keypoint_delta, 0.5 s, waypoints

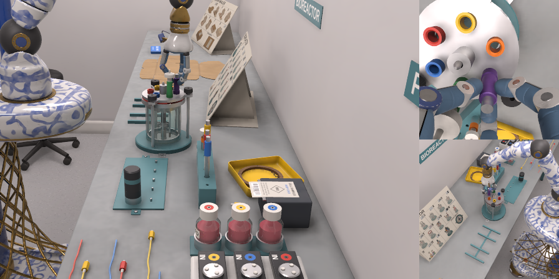R -88 449 1455, -4 100 -4, 98 5 20, 15, tips 0 -16 147, 13 8 147, -13 7 147. Base. Camera 668, 1 41 91, 100 -3 0

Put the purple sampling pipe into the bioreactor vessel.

R500500500486499497514501503t500493500i507504500m493504500 B500500500
